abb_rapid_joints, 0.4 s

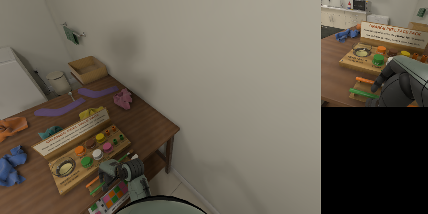R joints -23 -11 129 32 -85 -1, 350 280 66, -30 35 -89, 77 64 0, 7, tips 20 37 148, 21 73 150, 8 53 89, -13 48 79. Torso joints 630. Base. Head 0 44. Camera 112 0 814, 72 0 -70, 0 -100 0
MoveAbsJ [-22.6,-11.4,128.8,32.3,-85.1,-1.3], vmax, fine, tool0;
g_MoveTo 6.8;
Set_thumb [20.0,36.9,148.1];
Set_index [21.1,73.1,149.5];
Set_middle [7.7,52.6,89.0];
Set_ring [-13.3,48.3,79.3];
Set_torso [629.6];
Set_base [0.0,0.0,0.0];
Set_head [0.0,44.1];

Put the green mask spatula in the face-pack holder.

MoveAbsJ [-26.4,-11.1,121.5,30.9,-77.4,-2.0], vmax, fine, tool0;
g_MoveTo 9.1;
Set_thumb [19.8,35.9,148.7];
Set_index [20.7,76.6,150.1];
Set_middle [7.7,51.9,89.6];
Set_ring [-13.3,48.8,79.9];
Set_base [-0.1,0.0,0.0];
